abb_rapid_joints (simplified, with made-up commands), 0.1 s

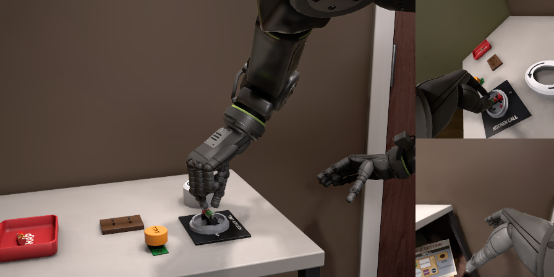R joints -32 3 -24 123 -46 -33 100, 382 -66 828, 60 53 -60, 73 -68 12, 81, tips 13 -10 103, 18 89 104, 3 90 105, -11 90 102, -24 88 86. L joints 104 46 -132 113 52 -76 127, 503 275 904, -1 1 -100, -67 -74 0, 0, tips 13 -30 105, 13 -47 106, 5 -36 62, -9 -34 55, -18 -33 50. Torso joints 745. Base. Camera 174 963 1207, 42 -87 -26, -90 -43 -2
T_ROB_R: MoveAbsJ [-31.6,2.9,-24.2,122.8,-46.0,-33.4,100.0], v10, fine, tool0;
T_ROB_R: g_MoveTo 80.6;
T_ROB_R: Set_thumb [12.5,-10.4,103.3];
T_ROB_R: Set_index [17.8,89.0,104.3];
T_ROB_R: Set_middle [3.3,89.6,105.3];
T_ROB_R: Set_ring [-10.6,89.9,102.2];
T_ROB_R: Set_little [-23.6,87.9,85.8];
T_ROB_L: MoveAbsJ [104.4,45.8,-132.4,112.9,52.2,-76.1,126.5], v10, fine, tool0;
T_ROB_L: g_MoveTo 0.0;
T_ROB_L: Set_thumb [12.7,-30.5,104.6];
T_ROB_L: Set_index [13.4,-47.1,106.0];
T_ROB_L: Set_middle [5.2,-36.0,61.7];
T_ROB_L: Set_ring [-8.6,-33.8,55.5];
T_ROB_L: Set_little [-18.3,-33.0,49.6];
Set_torso [745.0];
Set_base [0.0,0.0,0.0];

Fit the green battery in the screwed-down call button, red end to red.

T_ROB_R: MoveAbsJ [-31.6,2.7,-24.0,122.2,-46.3,-32.9,100.3], v30, fine, tool0;
T_ROB_L: MoveAbsJ [104.4,47.3,-133.6,113.9,48.7,-72.3,123.2], v60, fine, tool0;
T_ROB_L: Set_thumb [12.7,-35.5,104.6];
T_ROB_L: Set_index [14.2,-42.4,104.8];
T_ROB_L: Set_middle [5.1,-36.1,61.9];
T_ROB_L: Set_ring [-8.6,-33.8,55.6];
T_ROB_L: Set_little [-18.1,-33.1,49.6];
Set_torso [747.7];
